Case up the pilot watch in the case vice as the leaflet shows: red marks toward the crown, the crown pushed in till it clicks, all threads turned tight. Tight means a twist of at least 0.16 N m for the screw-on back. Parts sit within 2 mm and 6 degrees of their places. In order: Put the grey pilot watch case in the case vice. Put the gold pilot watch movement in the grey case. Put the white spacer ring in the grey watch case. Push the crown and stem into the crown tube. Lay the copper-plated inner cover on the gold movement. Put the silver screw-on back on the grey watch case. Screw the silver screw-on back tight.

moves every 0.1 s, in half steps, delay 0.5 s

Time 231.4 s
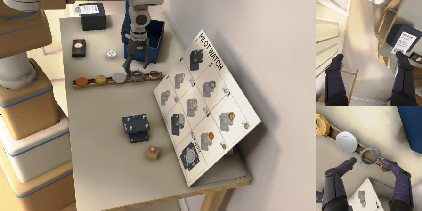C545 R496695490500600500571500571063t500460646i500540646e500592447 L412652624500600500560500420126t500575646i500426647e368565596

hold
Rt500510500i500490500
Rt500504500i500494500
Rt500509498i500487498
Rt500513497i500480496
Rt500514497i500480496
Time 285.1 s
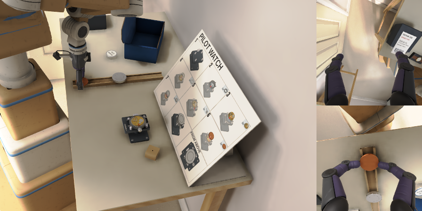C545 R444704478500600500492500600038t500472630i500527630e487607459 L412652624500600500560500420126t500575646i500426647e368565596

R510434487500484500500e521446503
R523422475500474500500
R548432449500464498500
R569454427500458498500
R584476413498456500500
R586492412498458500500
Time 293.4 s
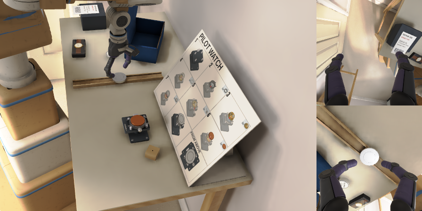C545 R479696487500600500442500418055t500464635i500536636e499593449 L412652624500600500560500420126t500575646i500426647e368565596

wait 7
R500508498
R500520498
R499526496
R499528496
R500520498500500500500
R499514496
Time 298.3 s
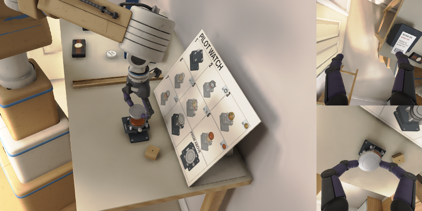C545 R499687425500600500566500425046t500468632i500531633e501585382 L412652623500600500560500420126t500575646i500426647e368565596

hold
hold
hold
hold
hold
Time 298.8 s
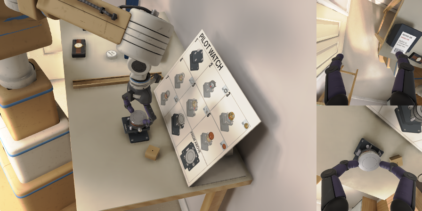C545 R500690423500600500570500429046t500468632i500531633e501586381 L412652623500600500560500420126t500575646i500426647e368565596

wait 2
R496500501492500499500i500486494
R496504502482500500500
R497506504478500499500
R495506505478500499500
R494506501486500500500
R496506499
R498504496
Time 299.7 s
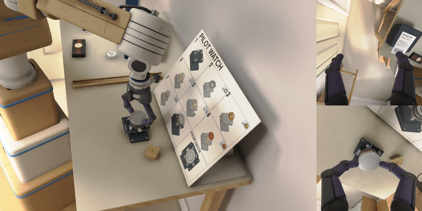C545 R499690423500600498571499429046t500468632i500531633e501586382 L412652623500600500560500420126t500575646i500426647e368565596

R500504498
hold
hold
hold
Rt500503499i500493497
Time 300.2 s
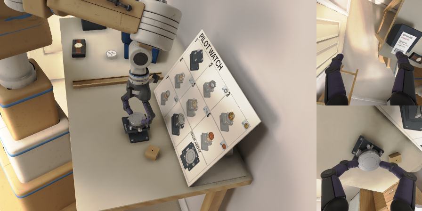C545 R499692424500599483570488430046t500468632i500531633e506588395 L412652624500600500560500420126t500575646i500426647e368565596

R498498498t500500501i500499500
Rt500498503i500502503
R498498498t500496506i500504506
Rt500496506i500504507
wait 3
Rt500499500i500501500
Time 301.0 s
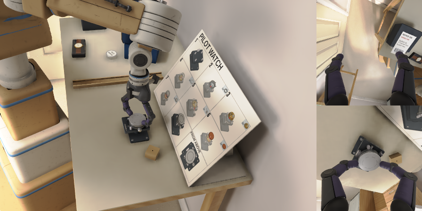C545 R499693424500599484571489430048t500467633i500532633e506588395 L412652624500600500560500420126t500575646i500426647e368565596

Rt500498500i500502500
R498496498
R498494498
R500494498506500499500
R500494498516500500500
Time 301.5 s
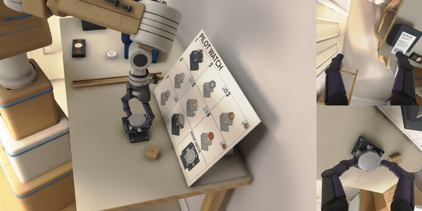C545 R499693423500599484571488430056t500463639i500536640e506588395 L412652623500600500560500420126t500575646i500426647e368565596

R499494496522500501500t500503496i500499497
R499496496522500501500t500503499i500496499
R499496496516500500500t500500499i500498496
R500496498508500499500t500501500i500499500
Rt500504500i500494499
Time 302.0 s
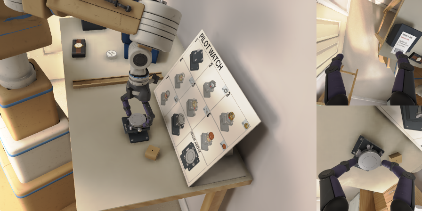C545 R499692423500599484571489430059t500461639i500538640e506588394 L412652624500600500560500420126t500575646i500426647e368565596

Rt500501497i500501498
Rt500501500i500496498
Rt500501500i500496498
Rt500499499i500502500
R496498499i500504500
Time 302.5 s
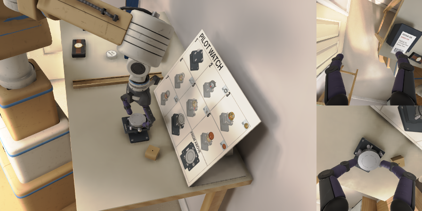C545 R499692423500600500571500429055t500463637i500535637e501587382 L412652623500600500560500420126t500575646i500426647e368565596

R496498501t500498498i500505500
Ri500502500
hold
hold
R498494498
R498492498500496500500
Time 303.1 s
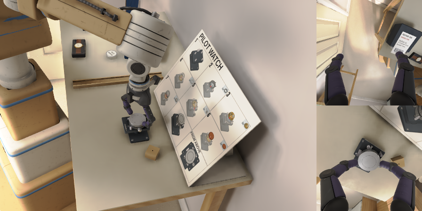C545 R499692423500600500571500429052t500465635i500533635e501587381 L412652623500600500560500420126t500575646i500426647e368565596

R498496498500484500500
R500502500500472500500
R500502500500466500500
R498500498500466500500
R498502498500464500500
R498506498500466500500
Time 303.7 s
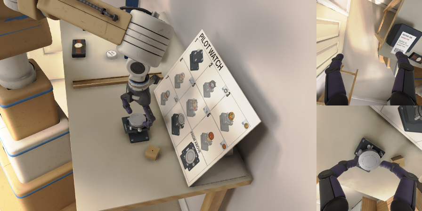C545 R499691423500600500571500430055t500464634i500535635e501587381 L412652623500600500560500420126t500575646i500426647e368565596

R498506498500480500500
hold
hold
hold
Rt500506495i500495495
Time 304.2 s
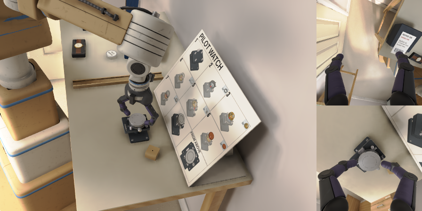C545 R499692424500600500588500453055t500464634i500535635e501587382 L412652623500600500560500420126t500575646i500426647e368565596

hold
Rt500504497i500501500
Rt500503502i500492500
Rt500501503i500494501
Rt500501501i500493498
R498500498500510500500t500503499
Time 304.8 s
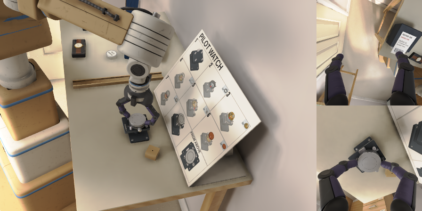C545 R499693423499600500592500461050t500467632i500534633e501587382 L412652623500600500560500420126t500575646i500426647e368565596

R498500498500532500500t500504498i500493497
R498498500500558500500
R498498500500584498500e502500504
R498498498500600498500t500502500i500495499
R498500498500604500500
R498500498500606500500
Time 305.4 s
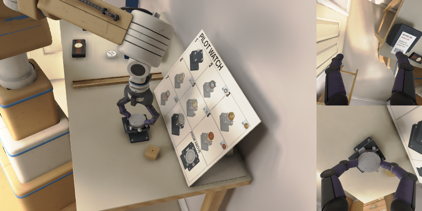C545 R499693424500600500592500461049t500467633i500533633e501587382 L412652623500600500560500420126t500575646i500426647e368565596

R498500498502606500500
R498500498502608500500e500500500
R498500498500608500500
R498500500500608500500
R498500500500606500500
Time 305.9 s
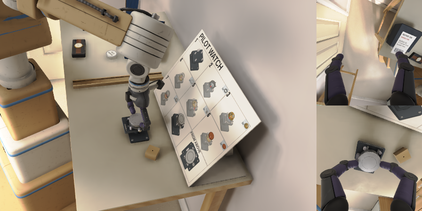C545 R499693424500600500540500408047t500467632i500532632e501588382 L412652623500600500560500420126t500575646i500426647e368565596

R498500498500608500500
R498500498500604500500
R498500498500606500500
R498500498500606500500e502502504
R498500498500610500500
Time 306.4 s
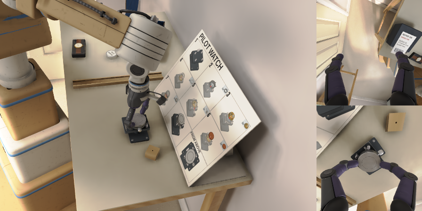C545 R499693424500600500456500410047t500467632i500531632e500589381 L412652623500600500560500420126t500575646i500426647e368565596

R498500498500606500500
R498500498500606500500t500503499i500497500
R498500498500606500500
R498500498502604500500
R498500498502606500500e500500502
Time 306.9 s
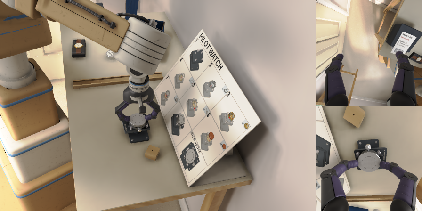C545 R499693424500600500400500495047t500467632i500531632e500590380 L412652623500600500560500420126t500575646i500426647e368565596

R498500498500608500500
R498500498500608502500
R498500498500608502500t500503498i500496499
R498500498500606500500
R498500498500604500500
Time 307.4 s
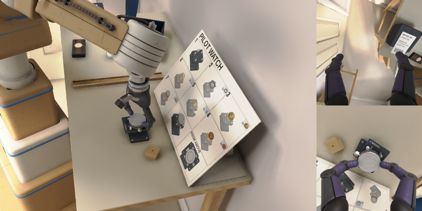C545 R499693424500600500438500578047t500467632i500531632e499591379 L412652623500600500560500420126t500575646i500426647e368565596

R498500498500606500500e502502504
R498500498500608500500
R498500498500608500500
R498500498500596500500
R498500498500572500500
